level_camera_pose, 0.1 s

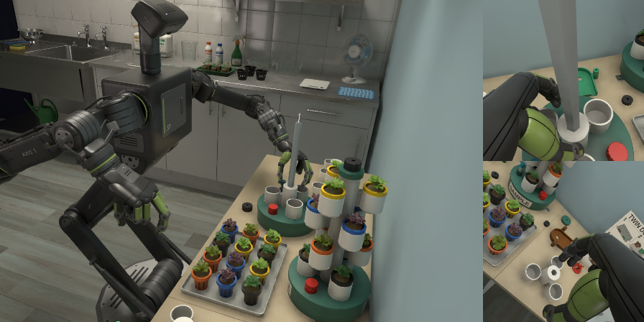R -184 460 626, -1 100 -1, 99 1 -16, 66, tips 15 7 124, 23 87 125, 6 89 125, -10 40 66, -21 39 60. L 202 584 1063, -9 87 -48, -98 0 18, 60, tips 15 -7 124, 23 -82 126, 7 -84 125, -10 -41 58, -22 -41 53. Base. Camera 734, 2 44 90, 100 -6 0
R454615407499600499599501484066t500500500i500500500m500500500r500500500l500500500 L551646516491587452402500518060t500500500i500500500m500500500r500500500l500500500 B500500500

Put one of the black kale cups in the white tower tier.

R465619414501600499600499492059t500503500i500499500m500498500r500500499l500500499 L551637524489588454403500522062t500499500i500497500m500499500r500501504l500501503
